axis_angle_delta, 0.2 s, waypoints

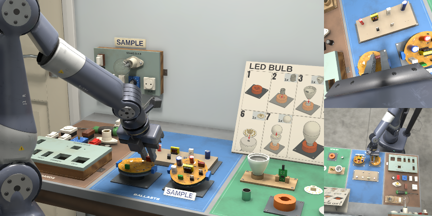R 438 -73 64, 52 16 -84, 28 -96 -1, 16. Camera -450 -854 561, 74 61 -29, 63 -77 -1

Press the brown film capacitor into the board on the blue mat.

position: 0.0 0.1 -0.4; rotation: 0.87 0.49 -0.07 0.1; gripper: 0.0
